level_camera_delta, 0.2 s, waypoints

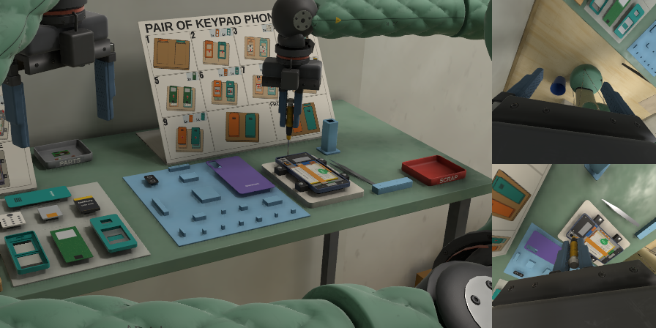R 100 499 1331, 0 100 -1, 99 0 -17, 15. L -204 303 784, 0 100 0, 64 0 77, 110. Camera 604, 1 41 91, 100 -3 0

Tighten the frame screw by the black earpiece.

R500504501500539500486 L500500500500500500500
